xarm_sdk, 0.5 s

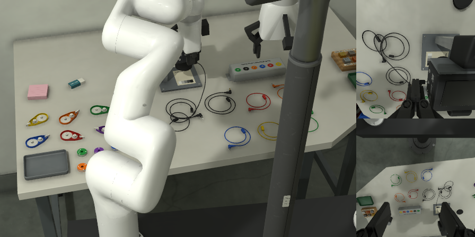R 377 -103 322, 0 0 -100, 0 100 0, 89. L 623 81 143, 3 -7 -100, 99 10 3, 0. Camera -845 284 1191, 75 -8 -66, -11 -99 -1
right.set_servo_cartesian([377.5, -103.3, 321.7, -180.0, 0.1, 180.0])
right.set_gripper_position(850)
left.set_servo_cartesian([623.1, 80.7, 142.8, 178.5, 4.2, 95.8])
left.set_gripper_position(0)

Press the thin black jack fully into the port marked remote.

right.set_servo_cartesian([377.7, -103.2, 321.6, -180.0, 0.1, 180.0])
left.set_servo_cartesian([633.8, 85.4, 146.0, 178.0, 4.2, 95.9])
